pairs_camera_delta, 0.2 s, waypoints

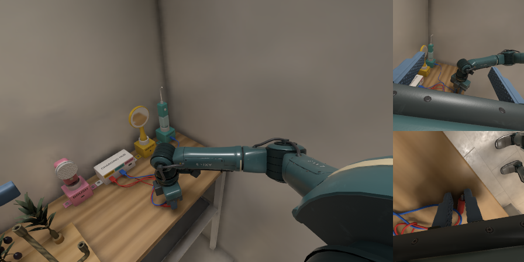R -80 236 641, 3 80 60, 38 55 -74, 21. L -279 54 253, 53 -45 72, 84 36 -40, 110. Base. Head -32 37. Camera 587, 0 -80 -60

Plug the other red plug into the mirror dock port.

R: position x=-2 y=+1 z=-2 rotation rx=+0.0 ry=+7.6 rz=+5.7 | L: position x=+0 y=+0 z=+0 | base forward=+0 left=+0 turn_left=+0.0
